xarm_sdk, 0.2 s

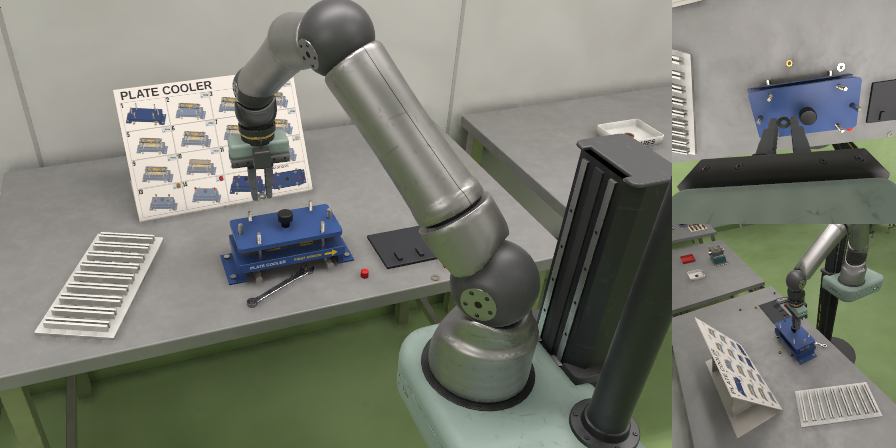R 240 -527 167, -1 1 -100, -100 5 1, 18. Camera 461 558 856, -27 -77 -57, -95 32 2
arm.set_servo_cartesian([239.5, -526.6, 167.3, 179.6, 0.4, -93.0])
arm.set_gripper_position(136)

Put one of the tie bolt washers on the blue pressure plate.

arm.set_servo_cartesian([259.6, -547.9, 144.1, 180.1, 0.0, -91.9])
arm.set_gripper_position(3)
